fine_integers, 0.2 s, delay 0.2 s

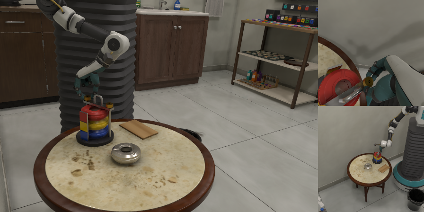R 139 -473 656, 0 0 -100, -96 -27 0, 19, tips 15 30 124, 23 64 125, 6 63 125, -10 42 57, -22 41 52. Base. Camera 582 -1372 1030, -17 91 -38, 98 21 6
13904,-47295,65550,-24980,19026,55,1858,1481,3007,12448,2316,6441,12478,570,6290,12481,-976,4172,5659,-2167,4108,5155,0,0,0

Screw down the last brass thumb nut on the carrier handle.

13890,-47431,65521,-27840,14584,-39,2490,1437,2610,12465,2362,6855,12485,571,6744,12523,-997,4118,5698,-2132,4109,5145,3,-6,-1
